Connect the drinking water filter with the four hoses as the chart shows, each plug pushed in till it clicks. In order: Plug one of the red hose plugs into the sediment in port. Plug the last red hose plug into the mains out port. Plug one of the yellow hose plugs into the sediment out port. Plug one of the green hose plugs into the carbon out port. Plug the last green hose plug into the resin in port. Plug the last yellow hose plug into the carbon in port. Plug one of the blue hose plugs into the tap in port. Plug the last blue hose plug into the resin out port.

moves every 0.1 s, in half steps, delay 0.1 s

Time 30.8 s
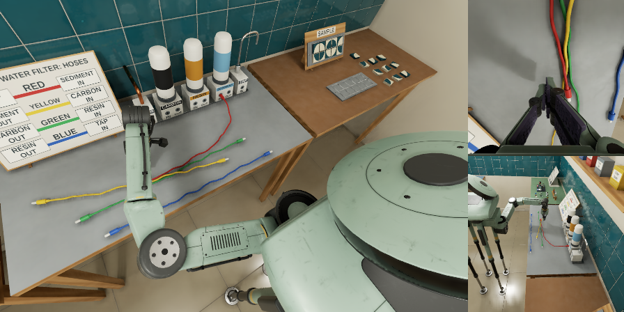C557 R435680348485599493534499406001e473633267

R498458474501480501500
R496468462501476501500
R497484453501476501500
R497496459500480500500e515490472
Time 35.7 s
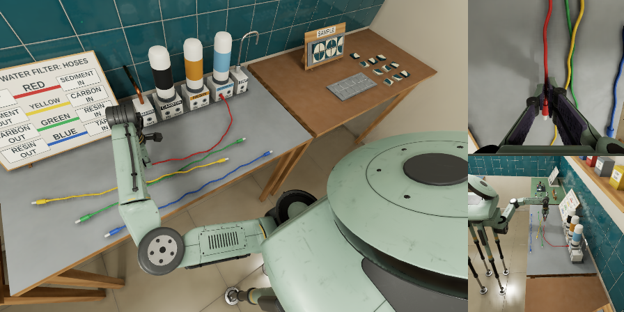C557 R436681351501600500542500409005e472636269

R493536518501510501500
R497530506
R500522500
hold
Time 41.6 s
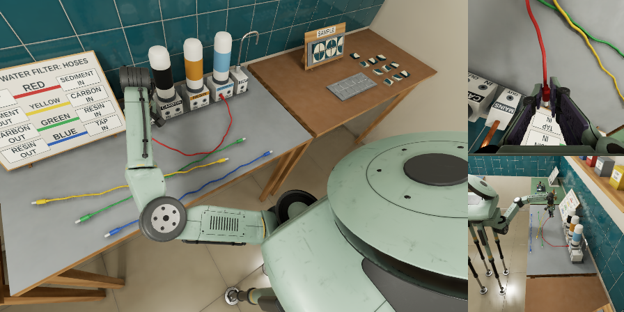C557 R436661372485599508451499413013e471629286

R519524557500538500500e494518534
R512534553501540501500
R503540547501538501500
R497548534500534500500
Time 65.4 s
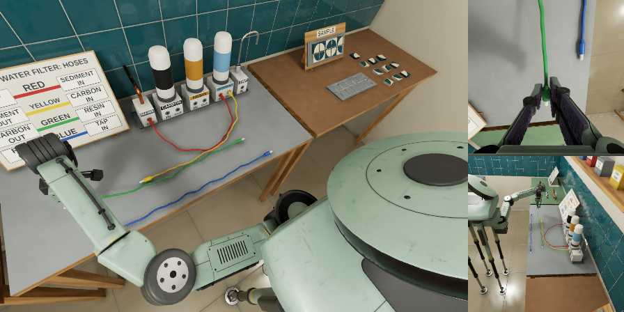C557 R402664308483598494535501406013e479629256

R561476589500538500500e498488513
R566492595500538500500e495494515
R565502593500536497500e493500518
R566502595500538497500e490500524
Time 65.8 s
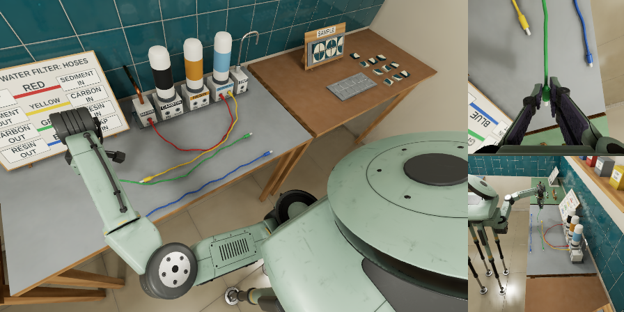C557 R414659326482598498509500400013e479625259

R565502596501538499500e488500528
R563504595500538500500e487502532
R565504596501538499500e485502539
R568502596501538499500e484502544
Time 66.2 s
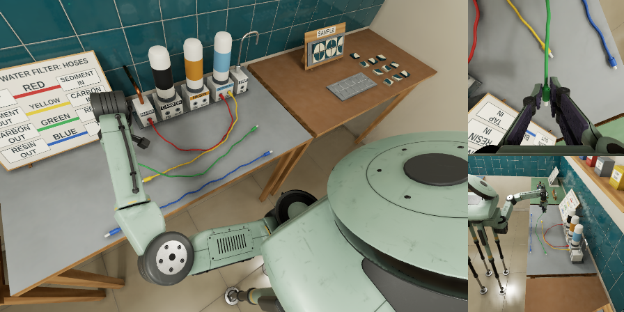C557 R426660342482598502486500401013e477625264

R566502595501538499500e485502548
R565502593500538500500e486500552
R565504593500538500500e486502558
R566502595500536500500e488502562
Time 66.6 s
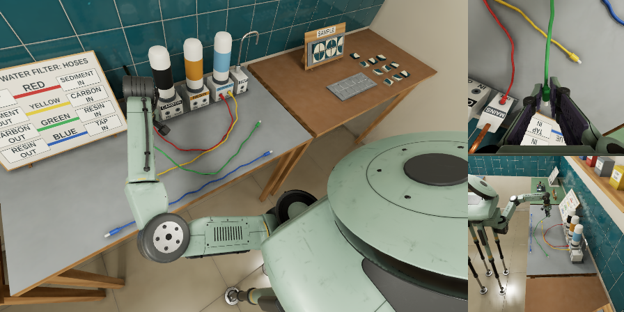C557 R441661364484598507457500410013e474625274

R565502593501536499500e490502565
R566502595501538499500e492504569
R562504593500538500500e494504572
R563506595501538501500e497504578
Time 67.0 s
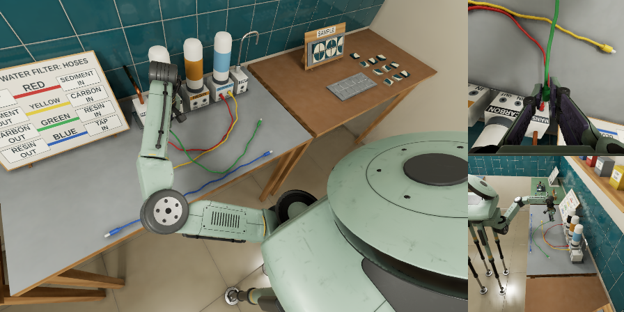C557 R455661383487598511435500424013e472626288

R558518594501536501500e499512576
R546532591501534499500e499520574
R524554577501524499500e496530562
R500570558500512500500e495536544
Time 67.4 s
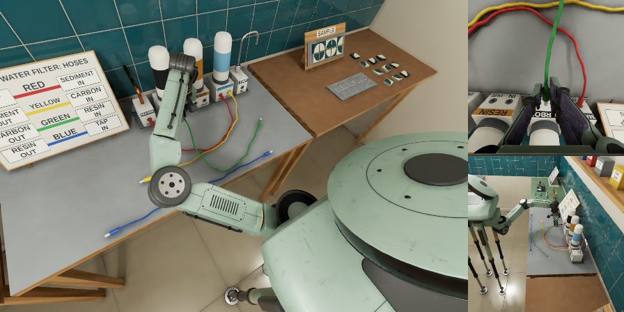C557 R466666402490599514418500443013e472628304

R487566538501504501500e494534528
R482552531e495528521
R484530521
R488514514
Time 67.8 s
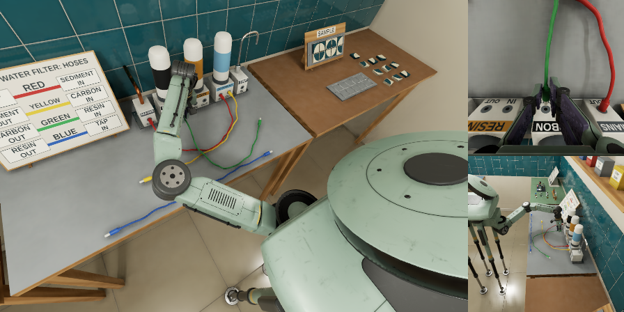C557 R464677410490598514416500446013e471634312

R493504507
hold
R500500500
hold
hold
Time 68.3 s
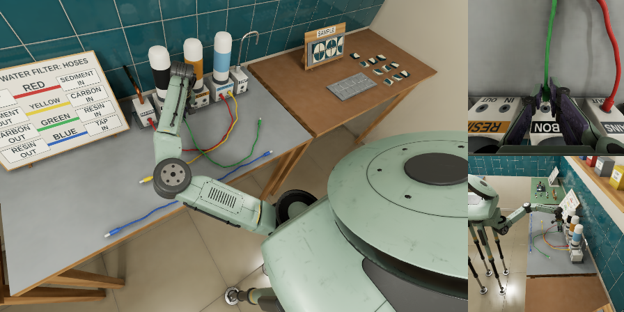C557 R462679412490598515416500446013e471635314

hold
R499500501
R497502506499502499500
R496502510
R496502513
R494500511
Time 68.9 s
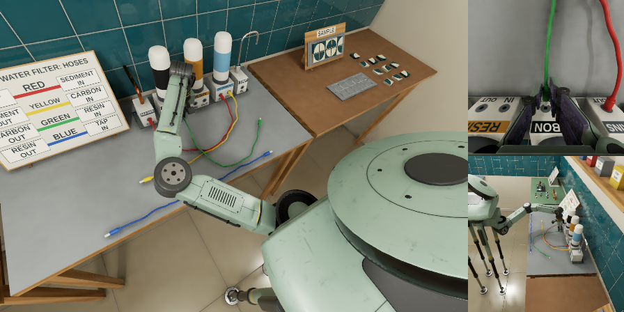C557 R462679413491599514416500446013e472636315

R494498508
R493498510
R494500511
R494500511
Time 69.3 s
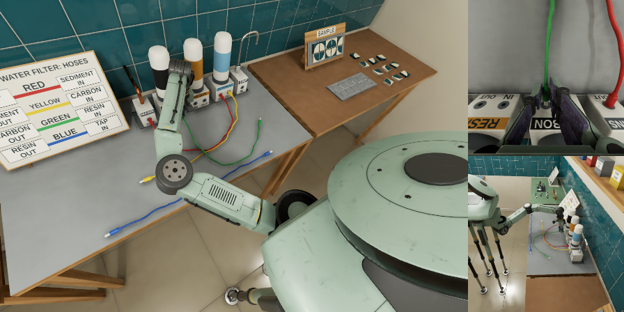C557 R461679414491599514416500446013e472636318

R494500511
R493500513
R491500514
R491500514
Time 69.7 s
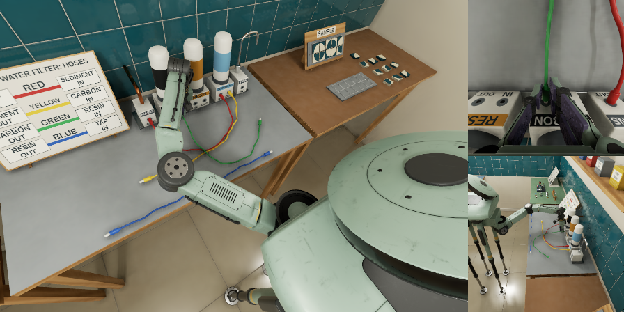C557 R460679417491599514416500446013e473636320

R490500515
R491500517
R491500514
R493500513
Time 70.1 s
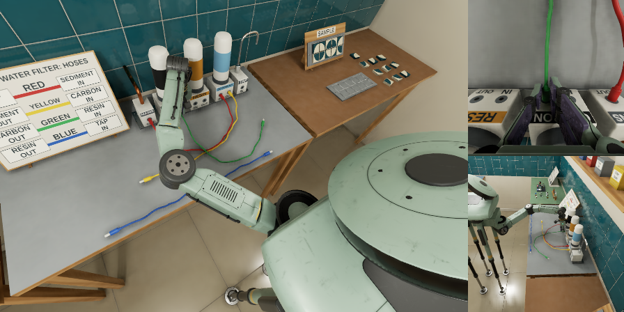C557 R459679418492599513416500446013e474637322

hold
hold
hold
R497500506
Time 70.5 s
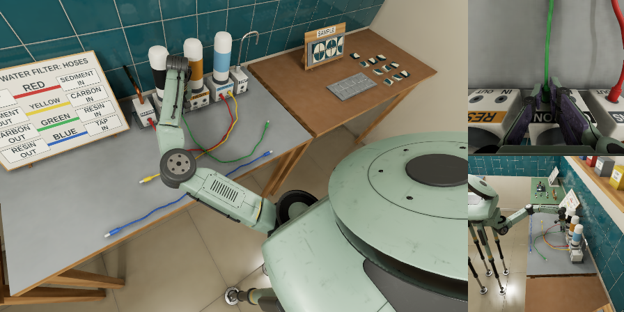C557 R459679418492599512416500446013e474637323

R501500501506500503516
R503500500e497494486
R501500499
hold
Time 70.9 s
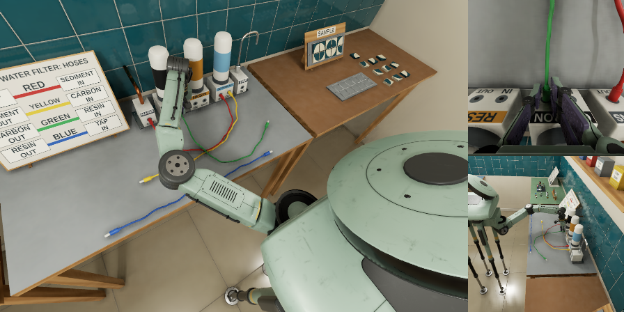C557 R459679418491599514416500446017e473637321

hold
hold
hold
hold
R509486489
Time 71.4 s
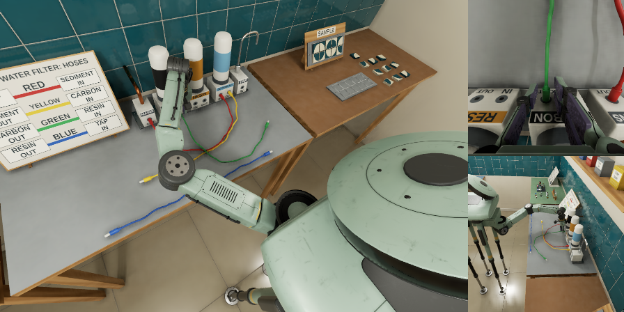C557 R459679418491598515416500446029e473636321

R520472478500502500500
R539460468500508500500
R556460469500514500500
R581468477499520499500e500480475
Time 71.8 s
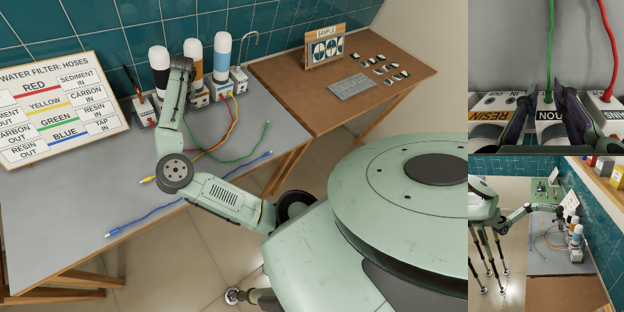C557 R464674413491598515414500449029e473634317

R598478486499526499500e503482489
R609490498499530499500e504488501
R609500503500530500500e504496513
R610502508499530499500e507498521
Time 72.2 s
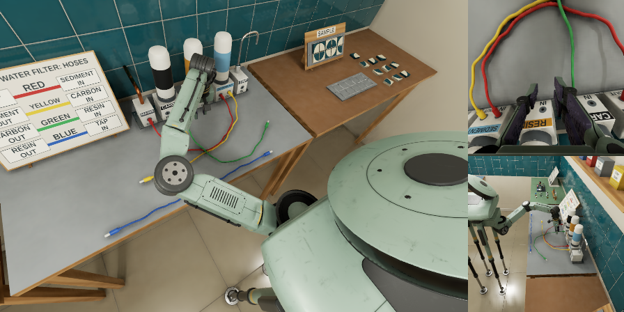C557 R484670411494598516406500465029e473631314

R612504509499530499500e508500528
R609504509499530499500e511496531
R609504509500530497500
R610502508501530499500
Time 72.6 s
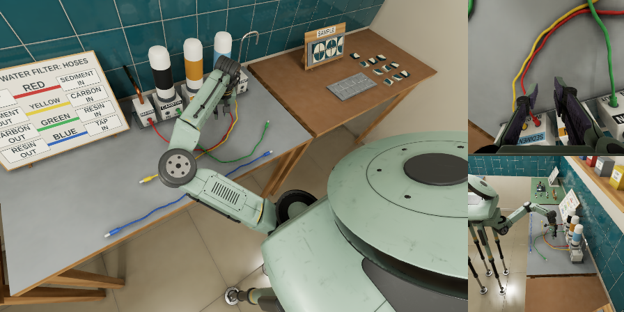C557 R503671412497598517402500483029e475630319

R610502508500530500500
R607504508500528500500e520496547
R607504508499528499500e525494551
R607504508499528499500e529494553
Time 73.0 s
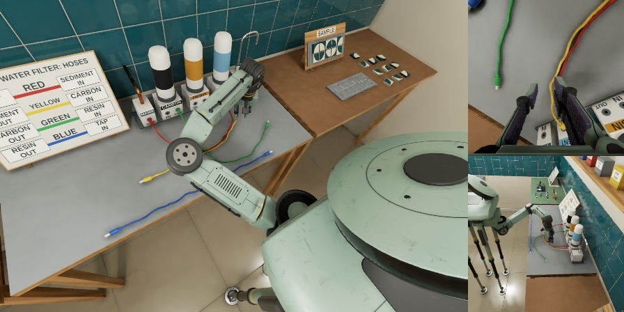C557 R528671413500598518400499506029e478630328

R607504508500530497500e531498556
R599504507501528499500
R583502506500522500500
R568502504500518500500
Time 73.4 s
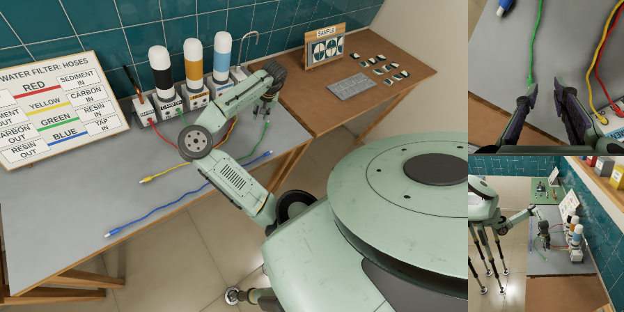C557 R549672415504598517403500525029e484629339

R548502504500512500500
R525500500501508499500
hold
R500500500
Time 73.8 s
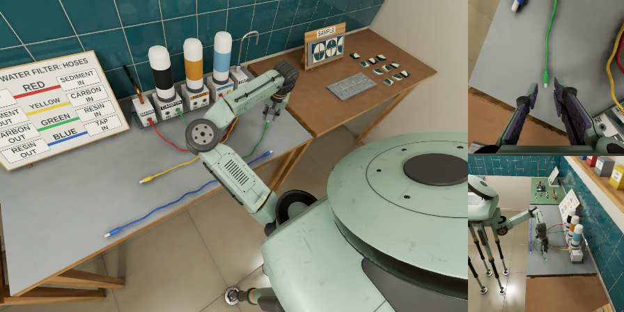C557 R558672415506598517406500533029e489629345

hold
hold
R501514501
R500530503e497506500
R500548503
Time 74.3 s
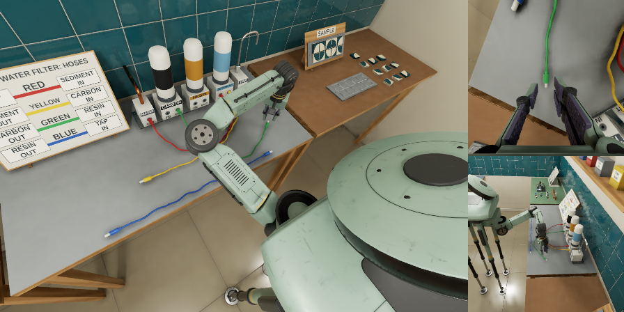C557 R558673415506598517406500533029e489630345

R499556501499500499500
R500556500
R500548500
R500534500
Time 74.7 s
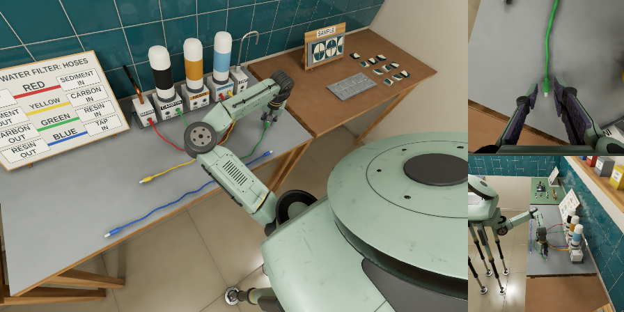C557 R558683415507599516406501533029e487634346

R500522500
R500514500
hold
R500506500
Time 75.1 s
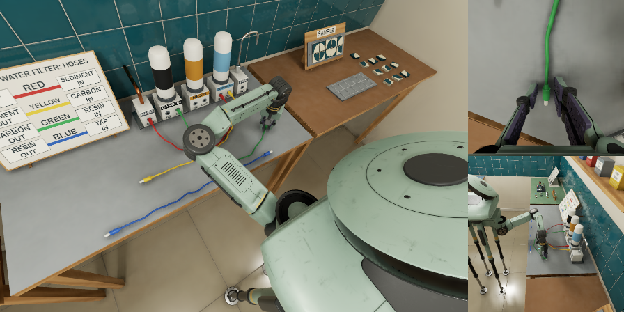C557 R558688416507598516406501533029e486637346

R499506501500500500470
hold
R500506500
hold
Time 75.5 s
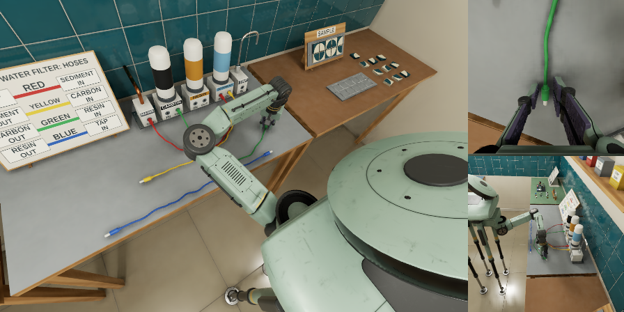C557 R557688416506598516406500533023e486637346

hold
hold
hold
hold
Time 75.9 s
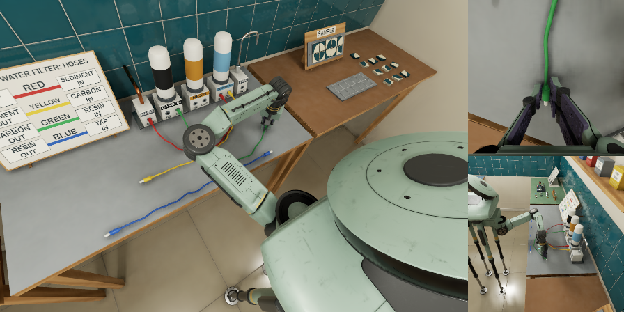C557 R557689416506598517406500533014e486637346

hold
hold
R503484500e504486499
R503462500499498499500e506476497
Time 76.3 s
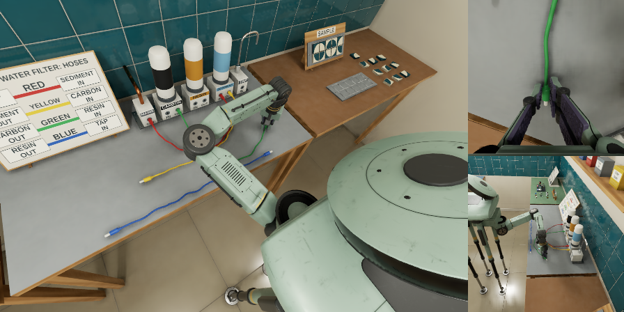C557 R557689416506598517406500533013e486637346

R500434500500490500500e511462497
R497418500500480500500e514454495
R486406500500474500500e514448489
R469404499500470500500e509450480
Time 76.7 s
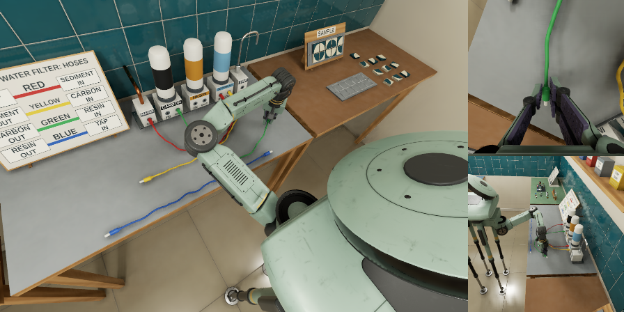C557 R557677416505598517404501527013e488630345

R438422499499470501500e496460467
R412446498499470501500e484476457
R397476497500470500500e473494451
R390494498500470500500e470500449
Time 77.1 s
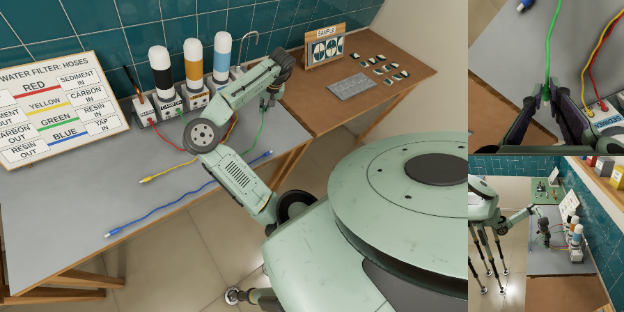C557 R546661415501599517400500506013e488622339

R387502498499470501500
R388504497499470501500
R385506496500468503500
R388506497501468501500e481504460
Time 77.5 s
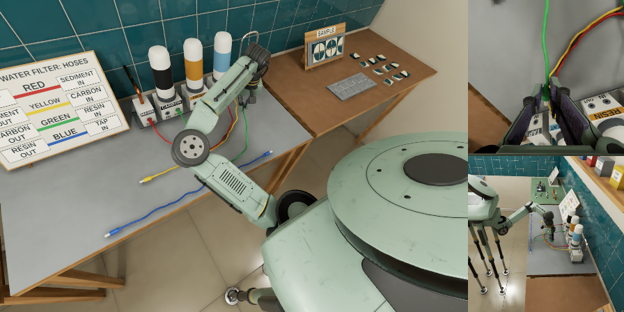C557 R526660415498599517401501487013e482623329

R388506497500470500500e485502464
R390510498500470500500e486504471
R392522504500470500500e488512481
R402536511500470503500
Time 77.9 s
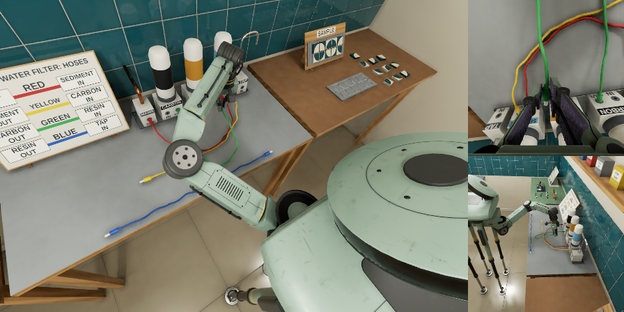C557 R500662415495599516407501463013e478625322

R425556520500474503500
R449570527500480503500
R468568531
R481552529e500522520
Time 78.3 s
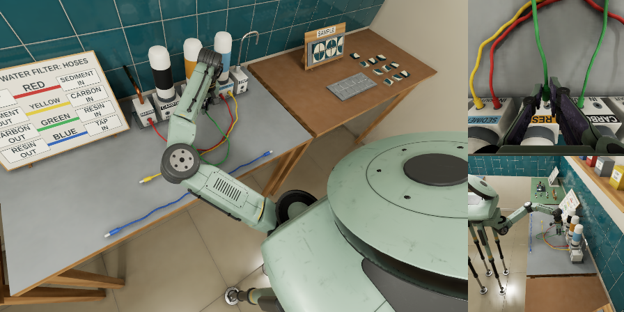C557 R484672418491599514415500447013e476630323

R488530522
R493512515
R494504508
hold
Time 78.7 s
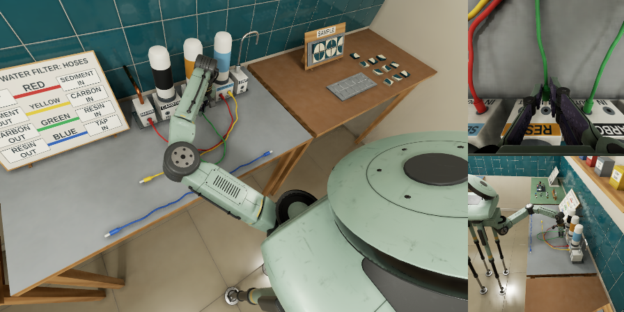C557 R481679423491599514416500446013e476633326

hold
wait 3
R499498501
R497496506501498499500
R497496508
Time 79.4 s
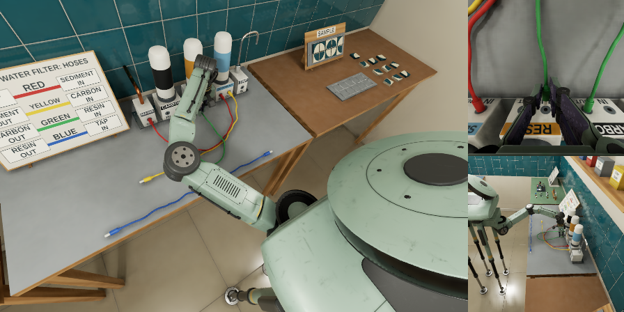C557 R481680424491599514416500446013e476634326

R496498510
R494500511
R493500510
R493500510
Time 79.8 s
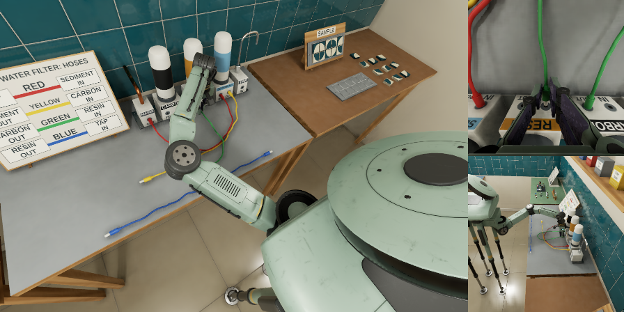C557 R480679426491599515416501445013e477634328

R493500510501500501500
R494500511
R493500513
R491500514
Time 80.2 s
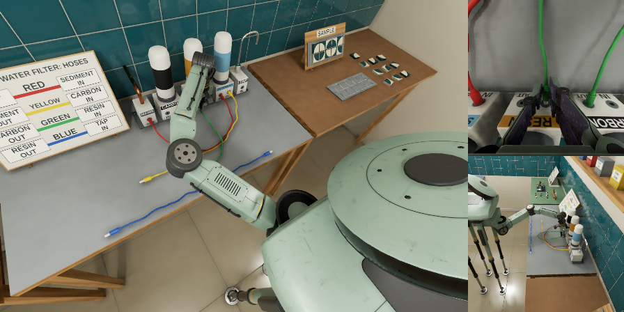C557 R479679427491599514416500445013e477634330

R493500513
R491500514
R490500515
R488500517
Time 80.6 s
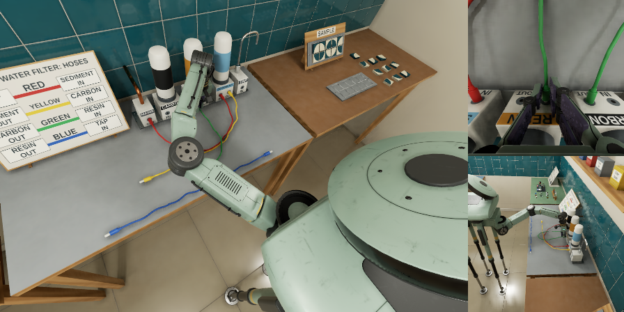C557 R478679429491599514416500445013e478635332

R490500515
R493500513
hold
hold
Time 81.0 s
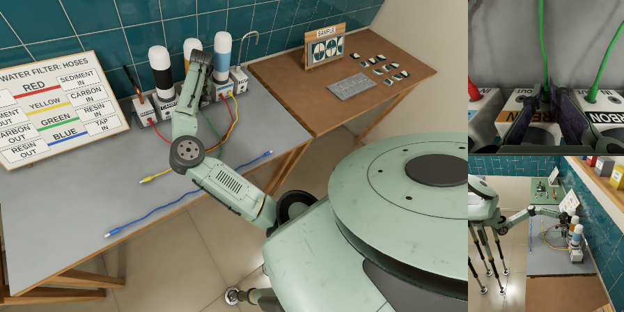C557 R477679430492599513416500445013e479635333

hold
R497500506
R500500500504500501516e496492487
R501500499
hold
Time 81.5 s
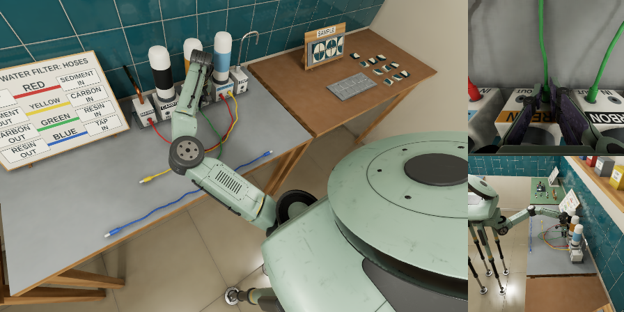C557 R477679430491599514416500445014e479635332

hold
hold
hold
hold
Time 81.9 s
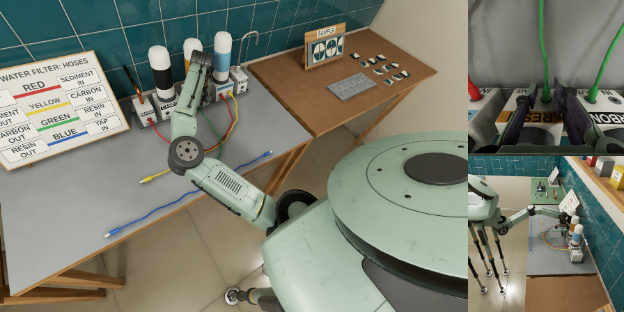C557 R477679430491599515416501445029e478634332

hold
R507486487
R513472473
R514462456500490500500
R508464445500480500500
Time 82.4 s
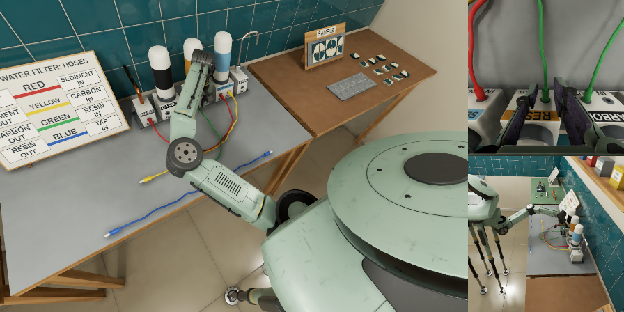C557 R479675426491598515416501445029e478633329

R497470433500470500500e488474442
R486478425500464500500e490472435
R475488422499462499500e490478432
R467496423499462499500
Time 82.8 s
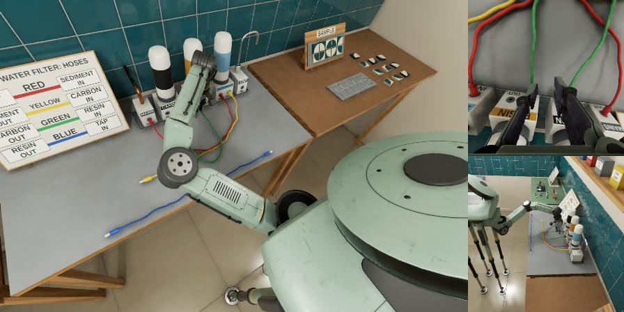C557 R478670414488598514428501431029e475628318

R465500423499462499500
R463502424499462501500
R460502424499460501500e497488436
R460504424499460499500e500488436
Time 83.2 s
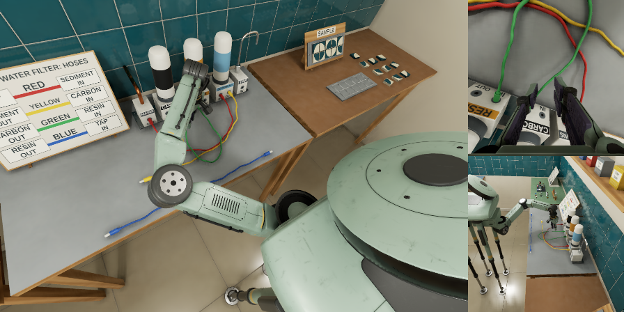C557 R470670396484598509452500412029e473626304

R465504426499462499500e501490438
R463504424499462499500e503494439
R463502427500462500500e505494442
R462502426500462500500e508494442
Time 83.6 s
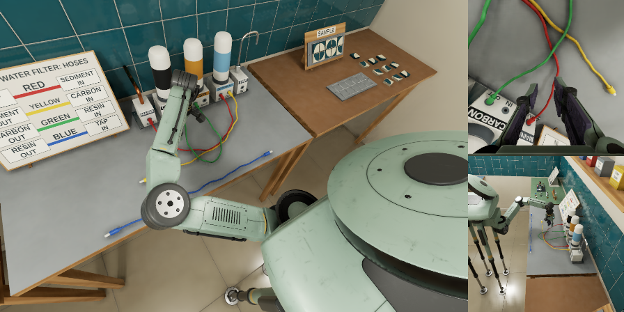C557 R462671381483598505478501402029e473624290

R463502424499462499500e510494444
R463504424499462499500e511494445
R463504424499462501500
R462504423499460501500
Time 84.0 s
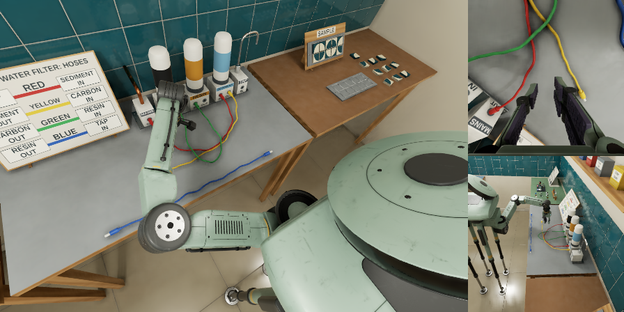C557 R454671366483598500505501400029e475623278

R463502424499462499500
R463502427499462499500e516496454
R466502433500464500500e518494458
R470502440499470501500e509510463
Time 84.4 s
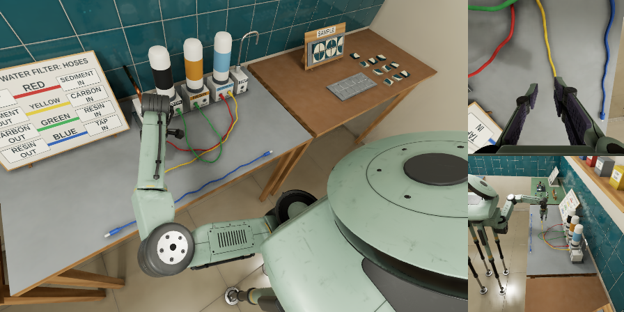C557 R447672351483598495532500405029e477622268

R478504452500476500500e498528472
R484504466499482499500e496524482
R492500483e499510493
R496500493499496501500
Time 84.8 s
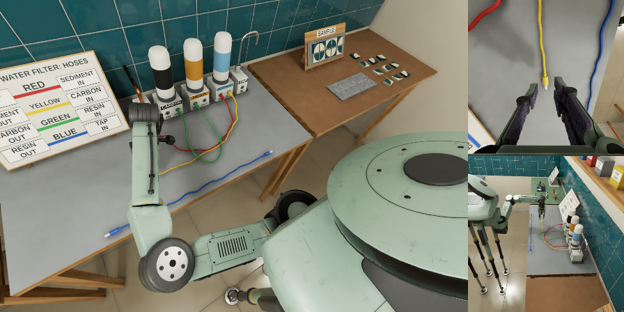C557 R443672343485599493545501411029e478626261

R499500499
hold
hold
R499514501500498500500
R497530503499496499500
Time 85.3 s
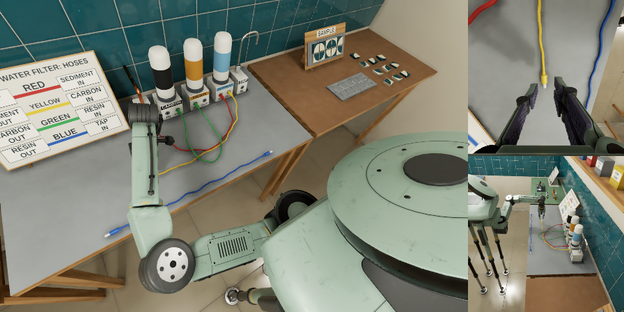C557 R442672342484598492547500412029e478626261

R494546503499492499500
R493554504500492500500
R494554503500494500500e493520498
R497548503e494516500
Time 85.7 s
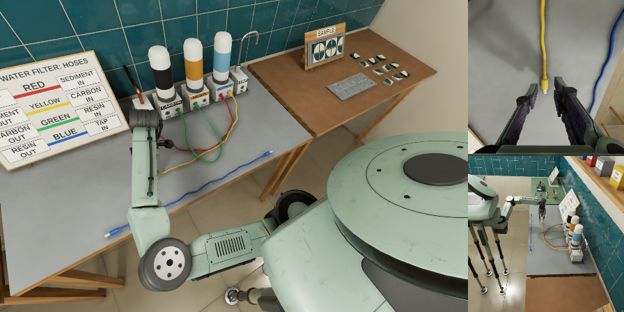C557 R441680342485598491551500414029e476630262

R500534500
R500522500
R500512500
R500508500
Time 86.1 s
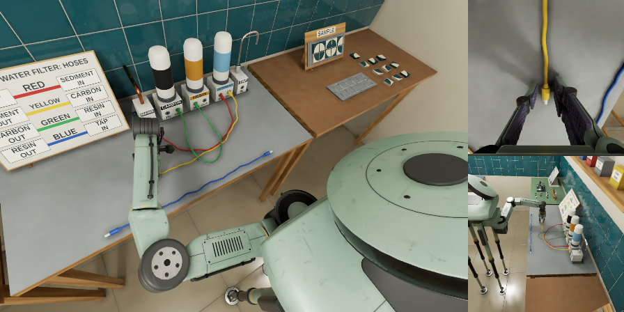C557 R441688342485598490552500415029e476633262

R500506500500500500470
hold
hold
hold
